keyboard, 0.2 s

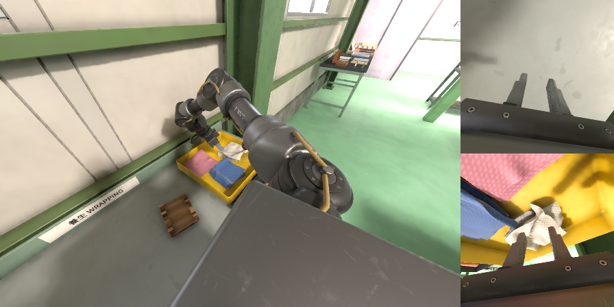R -57 548 667, 48 85 22, -42 -1 91, 39. L -559 484 -257, 0 100 -1, 74 0 -68, 35. Base. Head -58 42. Camera 626, 0 67 74, 100 0 0

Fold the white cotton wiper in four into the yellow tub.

R> d6 f2 i1 q7 l1
